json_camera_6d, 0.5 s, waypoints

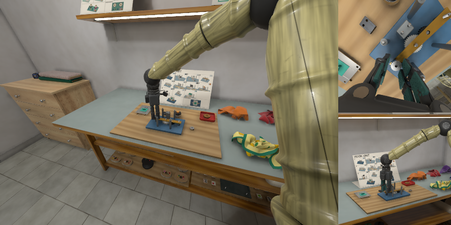R -86 14 701, 0 85 53, 18 52 -83, 32. Base. Head -7 32. Camera 466, 0 -84 -54
{"arm": {"position": [-0.086, 0.014, 0.701], "rotation": [0.983, -0.098, 0.152, 0.181, 0.525, -0.832], "gripper": 0.032}, "base": [0.000, 0.000, 0.000], "head": [-0.123, 0.566]}

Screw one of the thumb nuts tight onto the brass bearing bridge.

{"arm": {"position": [-0.085, 0.015, 0.700], "rotation": [0.211, -0.515, 0.831, 0.977, 0.108, -0.181], "gripper": 0.032}, "base": [0.000, 0.000, -0.001], "head": [-0.123, 0.566]}
